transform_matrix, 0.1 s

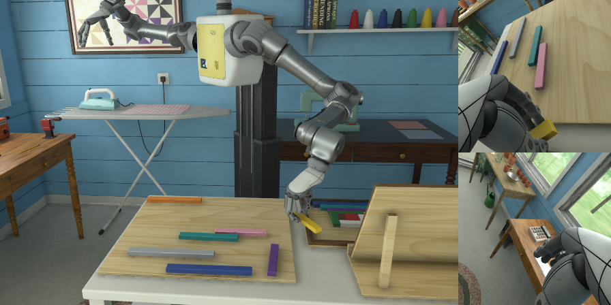R 496 -329 548, 0 0 -100, 100 0 0, 104, tips 9 -10 133, 25 112 135, 7 113 135, -11 113 131. L 214 666 65, -14 1 -99, -98 10 14, 18, tips 16 -33 135, 26 -67 135, 7 -68 136, -11 -45 65. Base. Camera 947 1423 604, -51 -80 -31, -84 54 -2
right matrix: 0.001 1.000 0.001 0.496 1.000 -0.001 -0.004 -0.329 -0.004 0.001 -1.000 0.548; gripper: 0.104; thumb: 0.009 -0.010 0.133; index: 0.025 0.112 0.135; middle: 0.007 0.113 0.135; ring: -0.011 0.113 0.131
left matrix: -0.105 -0.985 -0.139 0.214 -0.994 0.105 0.012 0.666 0.002 0.139 -0.990 0.065; gripper: 0.018; thumb: 0.016 -0.033 0.135; index: 0.026 -0.067 0.135; middle: 0.007 -0.068 0.136; ring: -0.011 -0.045 0.065
base: 0.000 0.000 0.000

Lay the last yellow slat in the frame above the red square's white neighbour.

right matrix: 0.001 1.000 0.001 0.495 1.000 -0.001 -0.003 -0.329 -0.003 0.001 -1.000 0.548
left matrix: 0.053 -0.982 -0.181 0.196 -0.999 -0.051 -0.012 0.678 0.002 0.181 -0.984 0.065; gripper: 0.003; thumb: 0.017 -0.041 0.133; index: 0.025 -0.065 0.135; middle: 0.007 -0.064 0.134; ring: -0.011 -0.044 0.066
